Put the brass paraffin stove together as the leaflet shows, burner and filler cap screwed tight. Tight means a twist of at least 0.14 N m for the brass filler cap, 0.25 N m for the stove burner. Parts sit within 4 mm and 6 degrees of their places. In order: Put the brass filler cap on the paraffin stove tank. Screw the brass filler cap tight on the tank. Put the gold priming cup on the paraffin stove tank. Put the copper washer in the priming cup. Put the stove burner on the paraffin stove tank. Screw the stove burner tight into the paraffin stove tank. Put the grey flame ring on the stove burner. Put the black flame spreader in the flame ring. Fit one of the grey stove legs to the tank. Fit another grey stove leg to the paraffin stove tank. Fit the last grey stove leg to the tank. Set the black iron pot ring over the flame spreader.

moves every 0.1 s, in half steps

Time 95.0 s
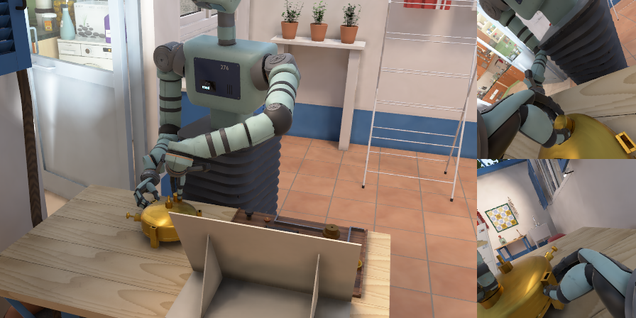C523 R439690588557536426421500439013t513525605i517551605m504552605e438673708 L460677582500600501534501406021t513478604i520445605m505445605e532612576

L501498503500564500500
L501498503498586499500e418496517
L501498503498598499500
L500498500498602499500
Rm500493497 L500498500498604499500
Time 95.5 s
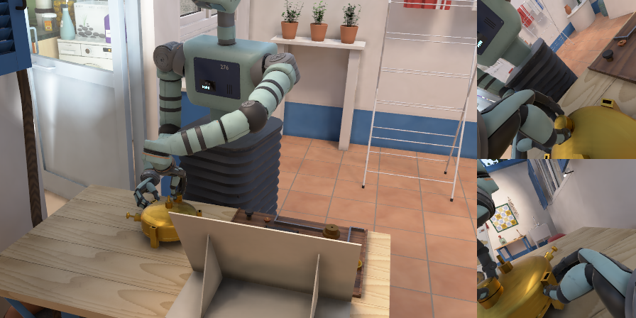C523 R439690588557536426421500439013t513525605i517551605m504552605e438673708 L460677582500600501457501410021t513478604i520445605m505445605e513612581

L502498501498604499500
L502498501498604499500
L500498500498604499500
L500498500500604500500e486492506
L500498500500604500500e496488498
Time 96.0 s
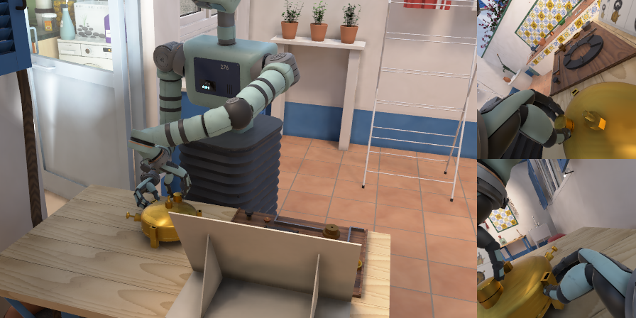C523 R439690588557536426421500439014t513525605i517551605m503552605e438673708 L460677582500600501401500486020t513478604i520445606m504445605e504611585

L500498500498602499500e510494494
L500498500498602499500
L499500502500600500500
L501498503500590500500
L501498503499576502500
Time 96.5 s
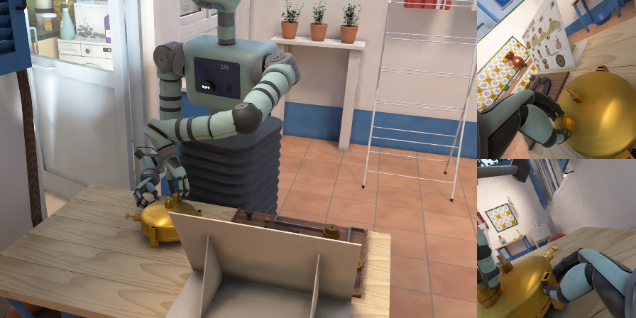C523 R439690588557536426421500439014t513525605i517551605m503552605e438673708 L460677582501600500431501573020t513478604i521445606m504445605e512615583

L502498501499544502500
L502498501500514500500
hold
Lt501485496m501506498
Lt500488497i499507498m501505499
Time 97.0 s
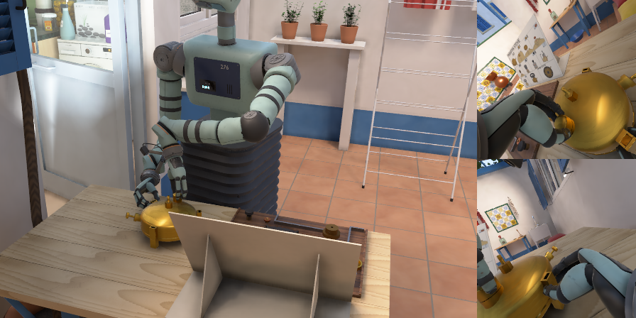C523 R439690588557536426421500439014t513525605i517551605m503552605e438673708 L460677582501600499447501585020t513478604i520445605m505445605e517620582

Lt500496499i499502499m500502499
Lt500501500i500499500m499500500
Lt500501500i500499500m499499500
Lt500502500i500498500m500498500
Lt500502500i500497500m500497500
Lt500505500i500493500m500494500
